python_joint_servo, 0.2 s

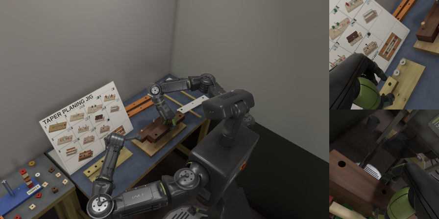R joints 93 26 -94 84 126 -106 -119, 406 -119 136, 0 1 -100, -100 0 0, 47, tips 15 16 124, 23 78 125, 6 78 125, -10 43 56, -22 42 51. L joints 84 63 -82 119 72 -60 29, 470 198 138, 0 0 -100, -87 50 -1, 17, tips 15 -25 124, 15 -68 125, 6 -44 75, -10 -40 66, -22 -39 60. Torso joints 430. Base. Camera -189 710 1204, 44 -58 -68, -75 -65 7
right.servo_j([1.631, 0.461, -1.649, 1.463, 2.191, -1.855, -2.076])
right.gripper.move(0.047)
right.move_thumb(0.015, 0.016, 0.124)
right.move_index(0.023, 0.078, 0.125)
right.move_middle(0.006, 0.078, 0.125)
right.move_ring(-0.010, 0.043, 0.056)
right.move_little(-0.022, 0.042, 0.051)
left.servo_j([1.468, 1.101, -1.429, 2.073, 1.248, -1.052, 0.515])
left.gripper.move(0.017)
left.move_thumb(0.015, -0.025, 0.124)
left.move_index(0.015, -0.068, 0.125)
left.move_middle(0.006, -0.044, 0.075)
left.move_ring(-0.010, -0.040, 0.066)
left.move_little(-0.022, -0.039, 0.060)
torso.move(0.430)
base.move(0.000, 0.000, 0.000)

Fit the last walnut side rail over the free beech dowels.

right.servo_j([1.623, 0.460, -1.650, 1.462, 2.183, -1.850, -2.079])
right.gripper.move(0.033)
right.move_thumb(0.018, 0.050, 0.115)
right.move_index(0.022, 0.060, 0.121)
right.move_middle(0.005, 0.061, 0.120)
right.move_little(-0.021, 0.041, 0.051)
left.move_thumb(0.015, -0.024, 0.124)
left.move_index(0.015, -0.069, 0.125)
left.move_ring(-0.010, -0.040, 0.065)
left.move_little(-0.021, -0.039, 0.060)
